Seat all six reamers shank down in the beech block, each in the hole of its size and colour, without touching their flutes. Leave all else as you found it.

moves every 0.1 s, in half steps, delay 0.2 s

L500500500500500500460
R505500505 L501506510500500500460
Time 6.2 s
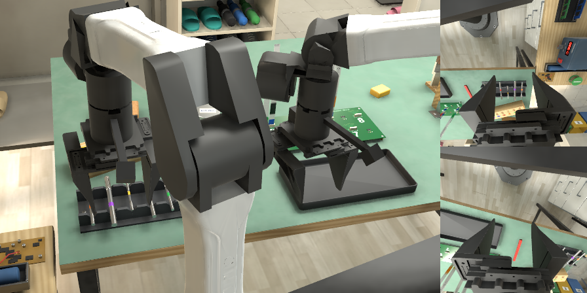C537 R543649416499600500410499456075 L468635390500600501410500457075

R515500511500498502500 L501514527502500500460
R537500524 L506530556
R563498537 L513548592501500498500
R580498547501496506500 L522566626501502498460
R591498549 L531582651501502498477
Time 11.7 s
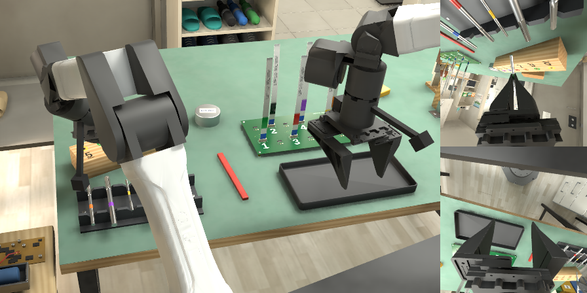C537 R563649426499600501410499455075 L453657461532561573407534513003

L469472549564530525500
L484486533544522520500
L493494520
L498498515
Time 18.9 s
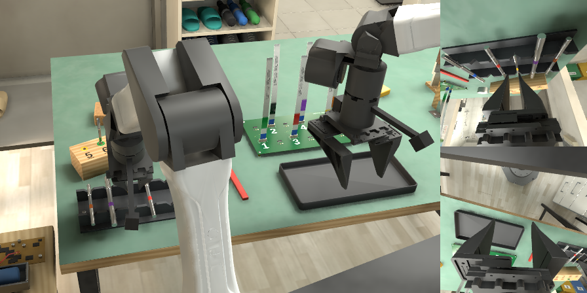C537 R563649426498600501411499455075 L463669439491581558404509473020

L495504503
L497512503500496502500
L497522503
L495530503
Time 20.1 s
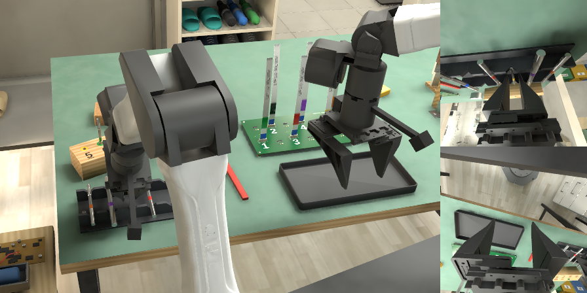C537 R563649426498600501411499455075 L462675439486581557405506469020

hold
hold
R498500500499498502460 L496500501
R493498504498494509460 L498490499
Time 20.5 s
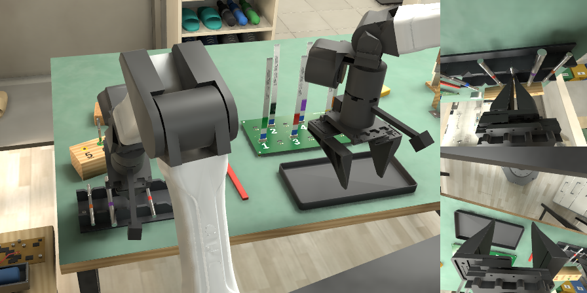C537 R563649426498600501411499455075 L462675439487581558405507469002

R487496507496490517461 L501476498498500500500
R475492517494480534500 L513462503498512500500
R464486528495470551500 L530450505496526501500
R451480542498456571500 L558444508494548500500
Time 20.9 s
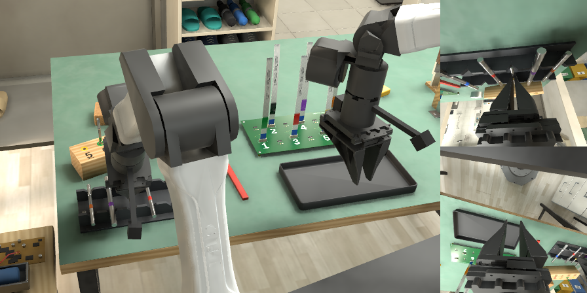C537 R563649426496600500411496454025 L462673439486580558405507469002

R437474551505444585500 L584446507491570498500
R428472558514434595500 L611448507491590498500
R421468562526428601500 L630452506493604496500
R419462562539426602500 L639458503497614495500
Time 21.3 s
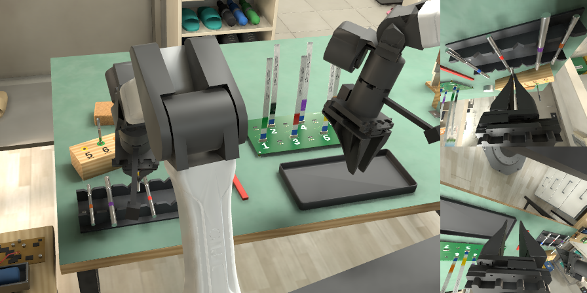C537 R561648432470595496422473443025 L468664443496580560401505487002

R419456564549426603500 L644460504500618494500
R421452562559428600500 L648460505508620492500
R423450563569430598500 L652460504512620489500
R427450560576432594500 L652454506519618485500
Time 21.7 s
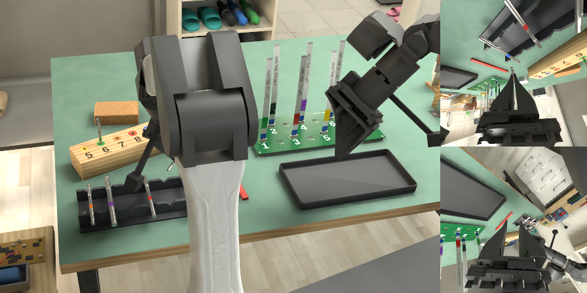C537 R554646440436576494457457421025 L487656447525580555407504536002

R431448559581436591500 L648450505524614481500
R433448554584442586500 L639450501526604479500
R436448547584450578500 L625454497525592477500
R439452534575458565500 L599464491520572480500
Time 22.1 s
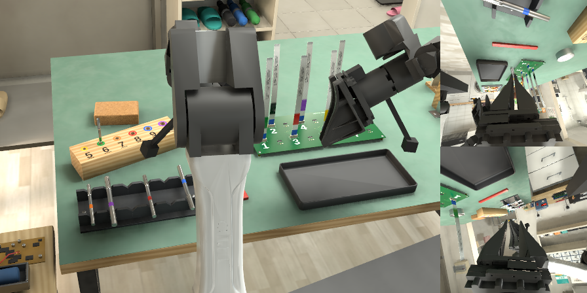C537 R548644448414550491495473404025 L507649451554573541439501579002

R441452526563468554500 L573474487514552484500
R447458518547478539500 L548484486509534487500
R458466513532488527500
R471476507
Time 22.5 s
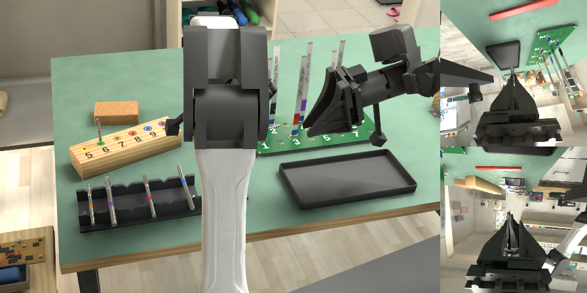C537 R540641453405529486516505401025 L521644452571565527469495595002

R481482505
hold
hold
R492496502503500503500
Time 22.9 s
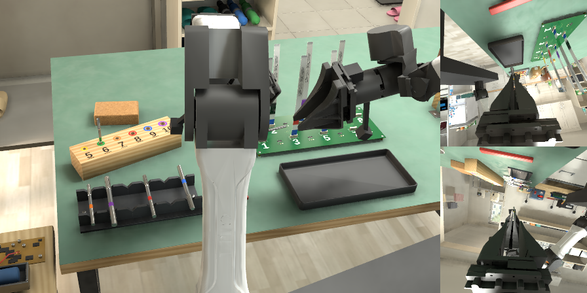C537 R536638454404523485518515403025 L523643451574563524474495596002

R488500501
R477502500501502504500
R467502498499504504500
R460502496500504506500
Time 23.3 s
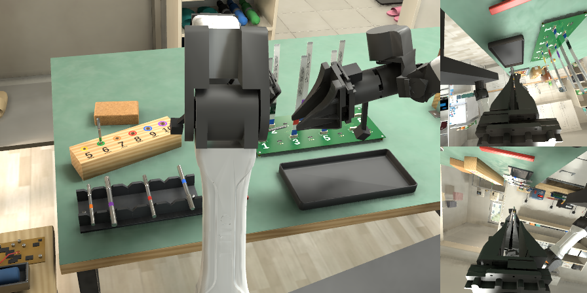C537 R536639454404522485519515403025 L523643451574563523474494596002

R456500497500506508500
R461498502500506508500
R470494504
R479490507
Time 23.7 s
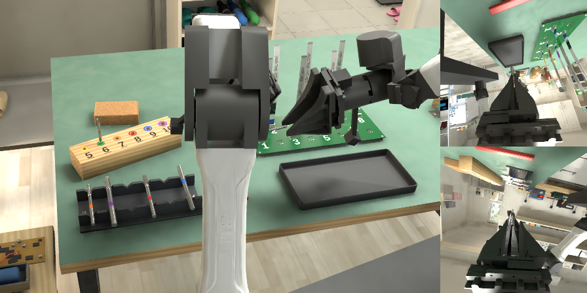C537 R531641452403521485519514403025 L523643451574563523474494596002

hold
R493492506501502504500
R495496505
hold
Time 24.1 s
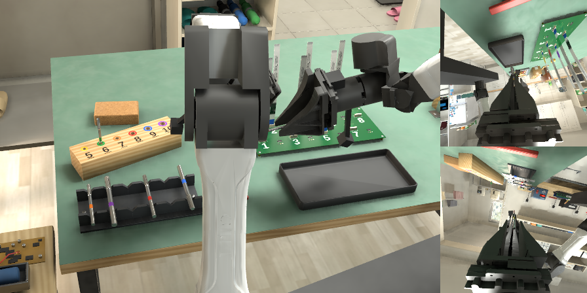C537 R528640452403519486517515403025 L523643451574563523474494596002

R497496503500502502475
hold
hold
hold
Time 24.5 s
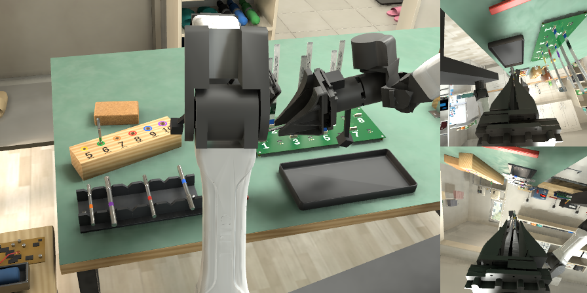C537 R528640452403519486517515403013 L523643451574563523474494596002

L503500497499502496522
hold
hold
L506500499500502498500
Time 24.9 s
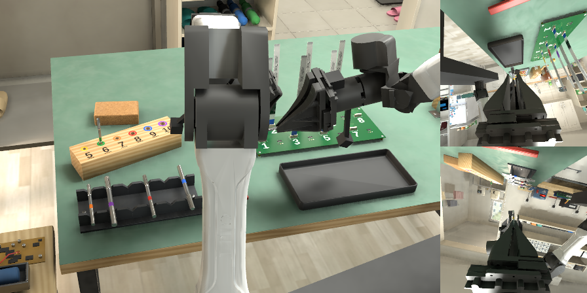C537 R528640452403519486517515403003 L523643451574563524474494596024

L503498497
L501492498
L497482497496498499496
L495474495485488498500
L490470492468474498500
L490476486443452494500
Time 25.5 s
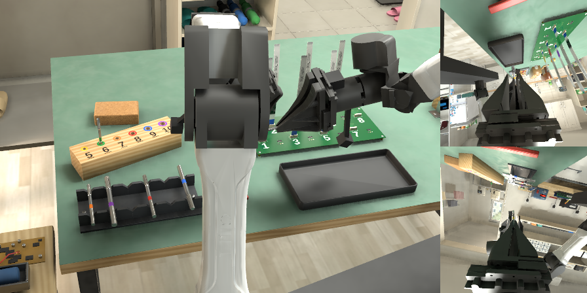C537 R528640452403519486517515403003 L523642451574563524474494596020

L490484484419430492500
L493494481398408487500
L496500478384392484500
L498502478378380482500
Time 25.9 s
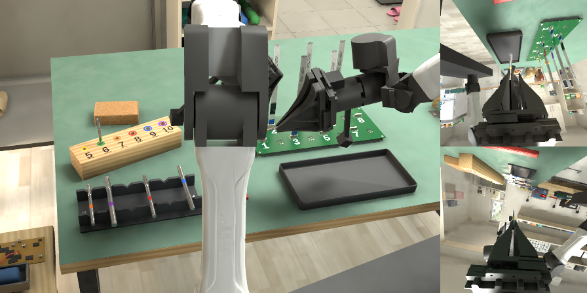C537 R528640452403519486517515403003 L522637452572564525461507592020

L501502479375370480500
L504500483377364480500
L505500486381362479500
L505496495387358479500
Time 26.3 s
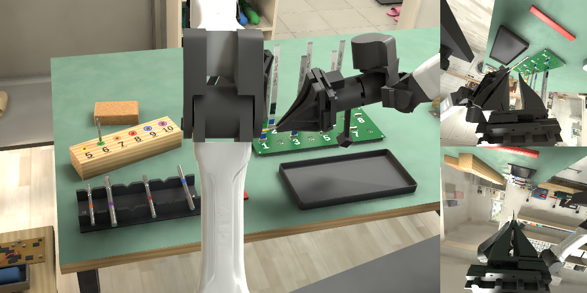C537 R528640452403519486517515403003 L522636452566571525429548551020

L505492505394356480500
L505492511400352480500
L504488517407350483500
L501490520413350483500
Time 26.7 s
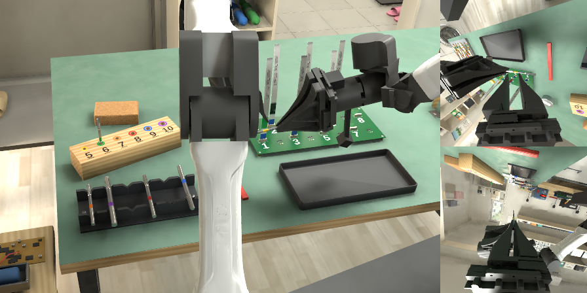C537 R528640452403519486517515403003 L522636450558578523426562474020

L500496525417350484500
L496502524428360484500
L494506524439376487500
L491510523456402491500
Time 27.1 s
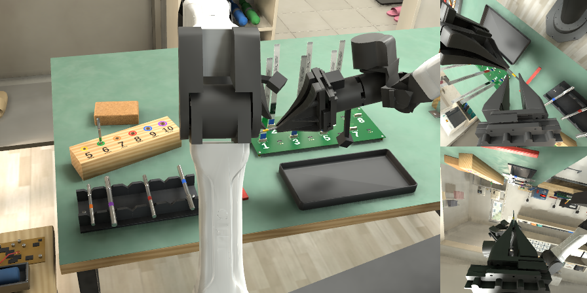C537 R528640452403519486517515403003 L524635450549584523469541414020

L491510523470430495500
L493508520483454498500
hold
hold
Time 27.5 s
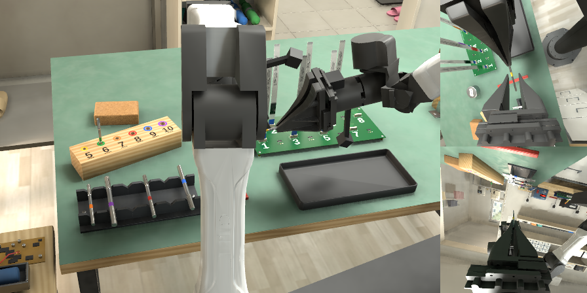C537 R528640452403519486517515403003 L524636451542588522517516403020

L496498507
hold
L497502505
L498508507
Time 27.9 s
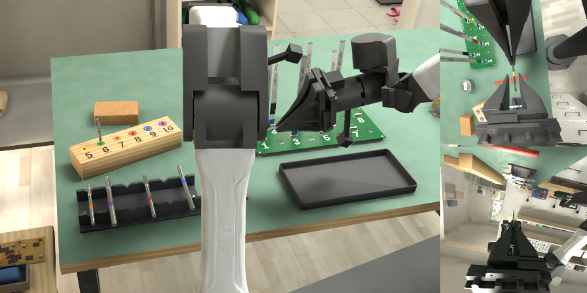C537 R528640452403519486517515403003 L523637452541589523528512405020

L500520508500498502500
L501528510
L501532512499496502500
L499528513
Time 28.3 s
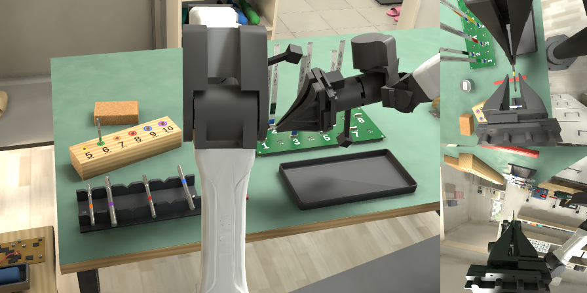C537 R528640452403519486517515403003 L523638452540589523528512405020

L499520511
hold
L498508507
hold
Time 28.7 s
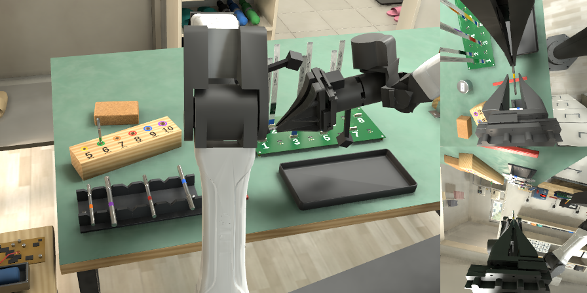C537 R528640452403519486517515403003 L524641453540589522528511405020

L497504505500498502480
hold
hold
hold
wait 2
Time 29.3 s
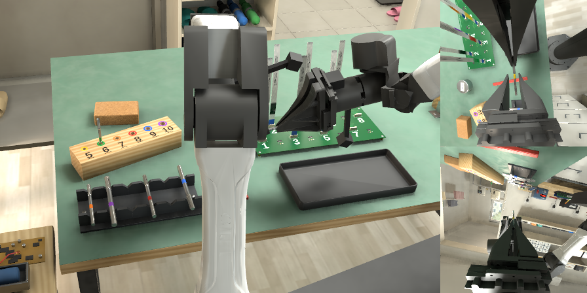C537 R528640452403519486517515403003 L524642453540589523529511405020

R498496500500500502500
hold
R498496500500500502521
hold
hold
